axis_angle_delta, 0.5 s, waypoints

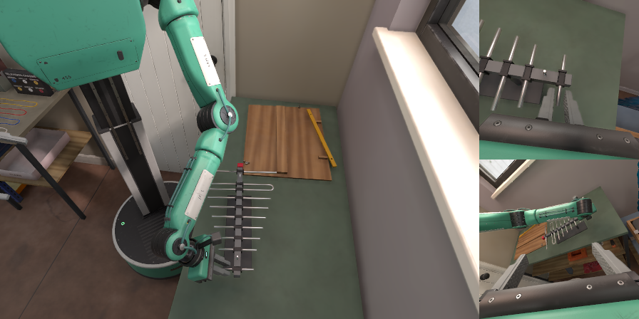R 363 -236 471, 33 82 -47, 74 -53 -41, 110. L 662 97 118, 32 52 -79, 85 -53 -1, 16. Base. Camera 911 -9 908, -56 34 -76, 51 86 1

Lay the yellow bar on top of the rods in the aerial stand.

right position: 0.0 0.0 0.0; rotation: -0.72 -0.70 -0.01 0.1
left position: -1.5 1.8 5.2; rotation: -0.31 0.21 0.93 2.6
base: 0.0 0.0 0.0
